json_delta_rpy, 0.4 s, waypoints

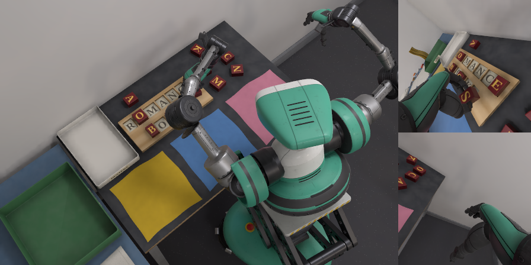R 495 -348 179, 0 0 -100, 100 0 0, 96, tips 15 -12 123, 21 106 124, 4 106 125, -13 107 122, -28 104 102. L 554 156 85, -16 1 -99, -4 -100 0, 27, tips 15 -26 124, 24 -68 125, 7 -68 125, -10 -43 56, -22 -42 51. Base. Camera -265 517 1520, 40 -18 -90, -47 -88 -4

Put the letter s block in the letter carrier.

{"right": {"position": {"x": -0.1, "y": 0.1, "z": 0.2}}, "left": {"position": {"x": -11.6, "y": 24.8, "z": -12.5}, "rotation": {"roll": -0.1, "pitch": 0.7, "yaw": 12.8}, "grip": 0.13, "thumb": {"thumb_x": 1.1, "thumb_y": -16.3, "thumb_z": -4.1}, "index": {"index_x": -1.1, "index_y": 8.9, "index_z": -2.1}, "middle": {"middle_x": -0.6, "middle_y": 7.9, "middle_z": -2.1}, "ring": {"ring_x": -0.5, "ring_y": 0.5, "ring_z": 0.5}, "little": {"little_x": 0.4, "little_y": 0.0, "little_z": 0.0}}}
